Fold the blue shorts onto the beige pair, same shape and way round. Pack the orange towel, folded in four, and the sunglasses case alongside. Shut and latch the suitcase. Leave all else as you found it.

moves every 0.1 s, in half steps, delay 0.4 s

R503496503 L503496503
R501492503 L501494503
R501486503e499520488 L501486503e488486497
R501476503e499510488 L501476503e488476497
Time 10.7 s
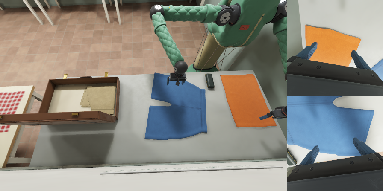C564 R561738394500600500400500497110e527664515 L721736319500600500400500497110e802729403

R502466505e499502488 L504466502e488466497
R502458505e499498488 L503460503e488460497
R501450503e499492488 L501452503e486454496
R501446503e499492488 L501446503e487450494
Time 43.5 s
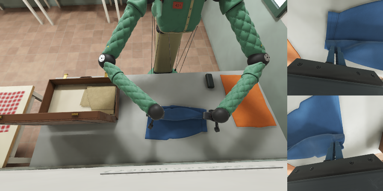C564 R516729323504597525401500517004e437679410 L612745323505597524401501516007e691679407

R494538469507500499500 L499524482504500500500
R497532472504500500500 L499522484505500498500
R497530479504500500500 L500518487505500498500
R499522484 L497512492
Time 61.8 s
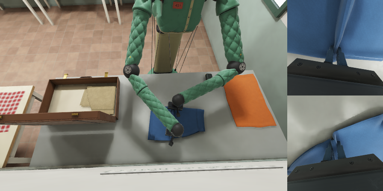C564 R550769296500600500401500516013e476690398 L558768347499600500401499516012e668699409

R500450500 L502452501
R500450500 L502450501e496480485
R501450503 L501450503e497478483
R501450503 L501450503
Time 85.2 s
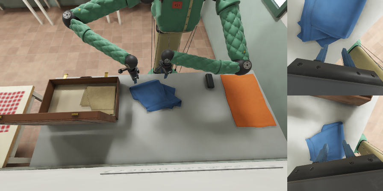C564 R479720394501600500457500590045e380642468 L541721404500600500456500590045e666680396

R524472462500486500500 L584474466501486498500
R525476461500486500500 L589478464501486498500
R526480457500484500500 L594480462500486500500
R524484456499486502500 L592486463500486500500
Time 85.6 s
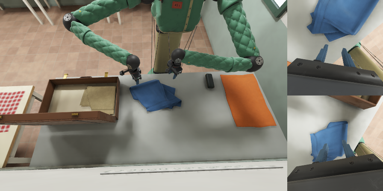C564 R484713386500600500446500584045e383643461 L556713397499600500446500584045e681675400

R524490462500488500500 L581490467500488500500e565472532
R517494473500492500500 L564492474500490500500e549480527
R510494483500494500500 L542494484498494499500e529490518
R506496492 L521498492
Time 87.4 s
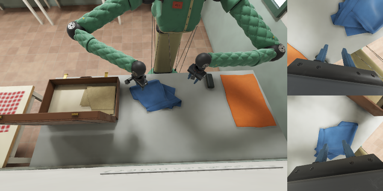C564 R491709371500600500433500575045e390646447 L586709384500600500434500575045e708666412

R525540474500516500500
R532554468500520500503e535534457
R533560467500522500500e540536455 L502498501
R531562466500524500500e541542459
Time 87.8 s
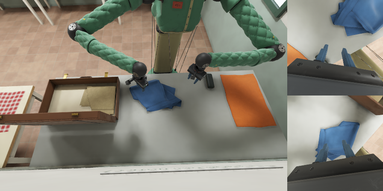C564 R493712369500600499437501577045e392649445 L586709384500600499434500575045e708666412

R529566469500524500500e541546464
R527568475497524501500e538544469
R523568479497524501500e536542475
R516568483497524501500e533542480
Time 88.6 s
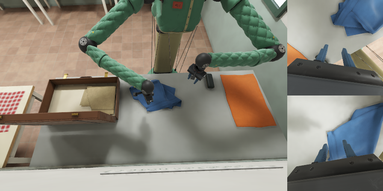C564 R504741356500600500467500595048e406665432 L586709384500600499434500575045e708666412

R502564501499506502500
R501554503
R501536503e517516492
R501520503e513508491
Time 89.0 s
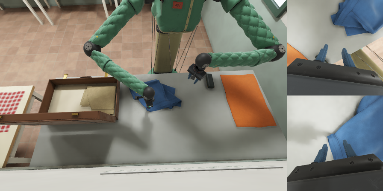C564 R506758354500600500480500598051e410673432 L586709384500600500434500575045e708666412

hold
hold
hold
hold
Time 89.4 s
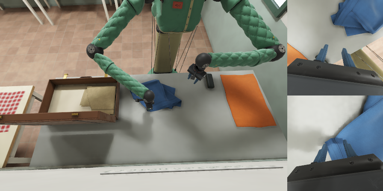C564 R506767354499600499481500598051e412676432 L586709384500600499434500575045e708666412

hold
R500498500
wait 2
R501496503
hold
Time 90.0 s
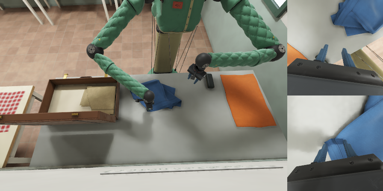C564 R506767354500600499481501598051e412676432 L586709384500600500434500575045e708666412

hold
R500498504
R499500506
R499502508
R500502509
R500502509
R499500508
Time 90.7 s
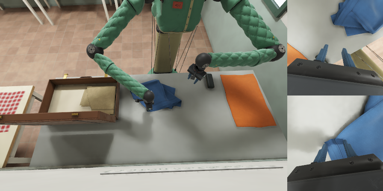C564 R505768354500600499481501598051e412676432 L586709384500600500434500575045e708666412

hold
R501496503500500500497
R501496503500500500496
R501498503500500500508
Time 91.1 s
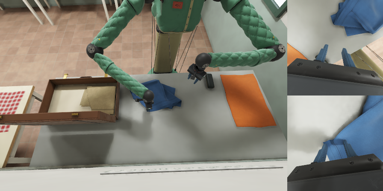C564 R505769356500600499481500598051e411677433 L586709384500600500434500575045e708666412

R502498501500500500503
hold
hold
R501496503
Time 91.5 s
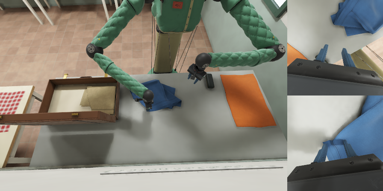C564 R504769356500600499481500598047e411677433 L586709384500600500434500575045e708666412

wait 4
R504500502
R504504502
R501504503
R499504502
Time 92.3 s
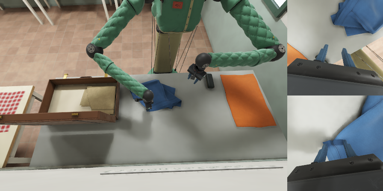C564 R504769356500600500481500598050e411677433 L586709384500600500434500575045e708666412

R501502503
R501504503500500500493
R500504504
R499502506500500500490
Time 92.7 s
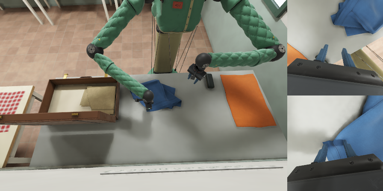C564 R505770356500600500481500598050e411677433 L586709384500600500434500575045e708666412

R499504506500500500490
R501504507500500500490
R500504509
R500504509
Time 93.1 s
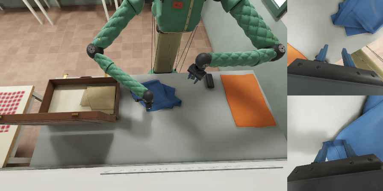C564 R504771356500600499481501598050e411678434 L586709384500600499434500575045e708666412

R500504509502500501490
R500504509502500501490
R501504507500500500497
R500504509500500500490
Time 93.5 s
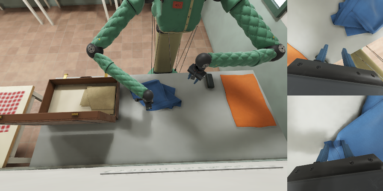C564 R504771357500600499481501598041e411678434 L586709384500600500434500575045e708666412

R500504509500500500494
R501504507500500500497
R500504509
R500504509502500501495
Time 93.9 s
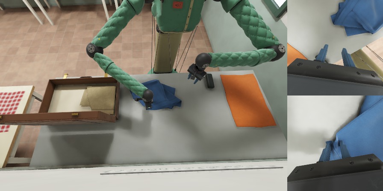C564 R504771358500600499482501598022e410677435 L586709384500600500434500575045e708666412

hold
R501504507501498503495
R500504509
R500504509500500500495
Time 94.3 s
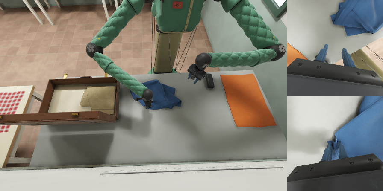C564 R504771359500600499482501598016e410677435 L586709384500600500434500575045e708666412

R500504509
R499504511502500501496
hold
R500506509
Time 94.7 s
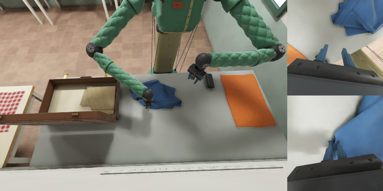C564 R504771359500600499481501598010e410677436 L586709384500600500434500575045e708666412

R502506510
R500504509
hold
hold
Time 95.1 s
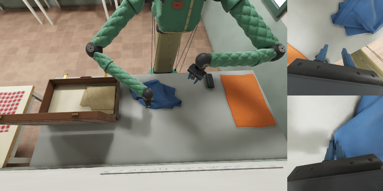C564 R504770360500600499481501598008e409677436 L586709384500600500434500575045e708666412

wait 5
R502496510 L501504498500496500500
R505484513 L499512493500490500500
R507470514 L498522486500486500500
R510456518 L496530480500482500503
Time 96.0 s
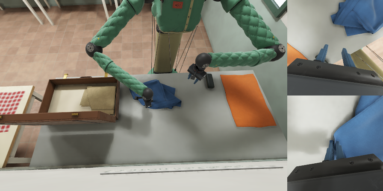C564 R504770360500600499481501598008e409677436 L586709384500600500434500575045e708666412

R512446523 L496536476500478500500
R513444525500500500490 L496538474500474500500
R514446528 L496540474500474500500
R513448530e494482495 L496540476499476502500
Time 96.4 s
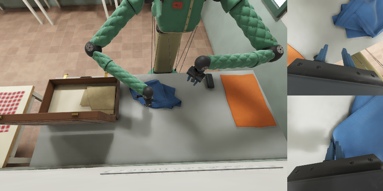C564 R505765363500600499481501598006e407675437 L585714380500600500426500568045e706669412

R514450533 L496538476499478502500
R515452535 L498538475500480500500
R514454542 L497538477500480500500
R513456543 L496536476498480499500
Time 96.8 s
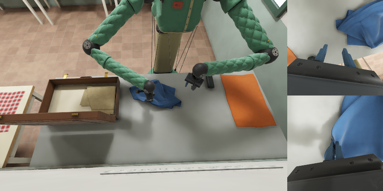C564 R507753369500600499481501598005e405671438 L584723374500600501415500552048e704675413

R512458545 L497536477498482499500
R514460546 L498534479499482502500e484514497
R514464546 L498532479499482502500
R513470543 L499526484498486499503
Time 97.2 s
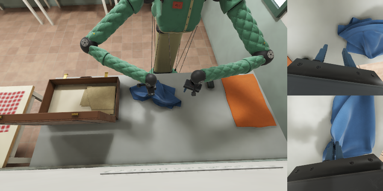C564 R510744377500600499481501598005e402668440 L583732368500600501408500538048e700679413

R511478534 L499520488500490500500
R506484525e500494496 L499512493500492500500
L501504498
R502494505 L502500501
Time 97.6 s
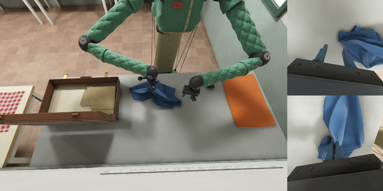C564 R512736386500600499481501598005e400667442 L582739364500600500404500526048e698682414

hold
hold
hold
hold
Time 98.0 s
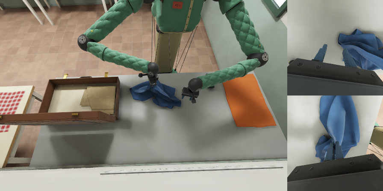C564 R513735390500600499481501598005e399666442 L581741362500600501403500523051e697684414

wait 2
R505498504 L496502498499498502497
R506498507 L489508495499496502500
R508498510 L480518491500494500500
R511496514 L473524488500494500497
R516498518 L470530489498492499500
R519498522 L472536489498492499500
R521498523 L475538493499492502500
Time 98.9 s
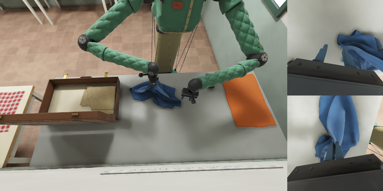C564 R513735390500600499481501598005e400666442 L580743361500600500402500521048e694685413

R522498525 L480540495499490502496
R525500527 L485540500
R526504529 L488542503498498499500
R524506529 L490540507e480514500
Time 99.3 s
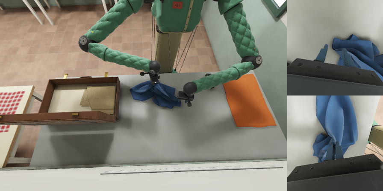C564 R517735394500600499481501598005e401668441 L573751358500600500401500515045e687690412

R525508527 L491536509
R521506521 L496528509
R515504516 L501520507
R509500509 L503506503499498502500
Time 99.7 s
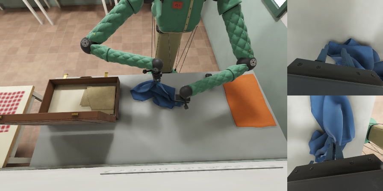C564 R522736399500600499481501598005e404672440 L569761358500600500401500511041e683695413

hold
L501498503500500500500
L501498503
hold
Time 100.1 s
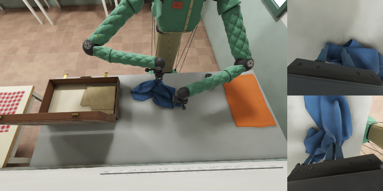C564 R525738403500600499481501598005e405674439 L568767359500600500401500511041e682697414

hold
hold
L501500503
L500502504
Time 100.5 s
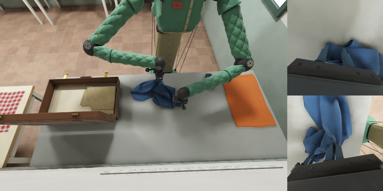C564 R525738403500600499481501598005e405674439 L568767360500600500401500511041e682697414

L499504506
L499504506
L500502504
L500502504
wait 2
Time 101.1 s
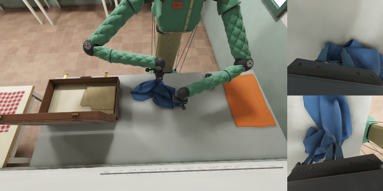C564 R525738403500600499481501598005e406674439 L568768360500600500401500511041e682697414

hold
L502500501
L502502501
L501504503
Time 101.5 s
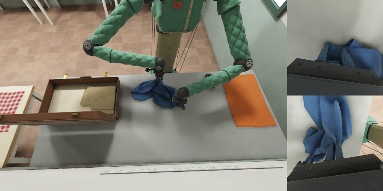C564 R525738403500600499481501598005e405674439 L568769360500600500401500511041e681698414

L501504503
L501504503
L504504502
L501504503500500500495
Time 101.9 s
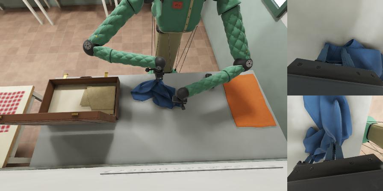C564 R525738403500600499481501598005e405674439 L568770360500600500401500511041e681698414

hold
L499504502500500500490
L499504502
L499504502500500500497
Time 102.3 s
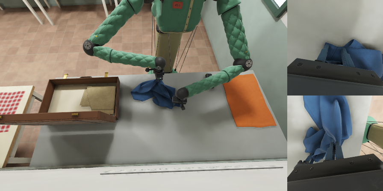C564 R525738403500600499481501598005e406674439 L568770360500600500401500511041e681698415

L497504503
L497504503500500500495
hold
R501496503 L499502502500500500495
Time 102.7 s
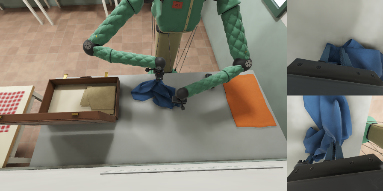C564 R525738403500600499481501598005e406674439 L567770361499600500401499511029e681699415

L497502503
L497504503499500497495
L497504503
L497502503500500500495
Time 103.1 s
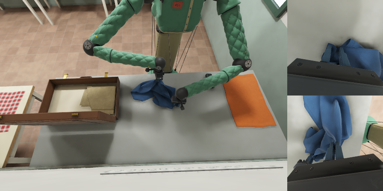C564 R525738403500600499481501598005e405674439 L566770361499600500401499511020e680699414

hold
L499504502500500500496
L497504503
L497504503500500500497
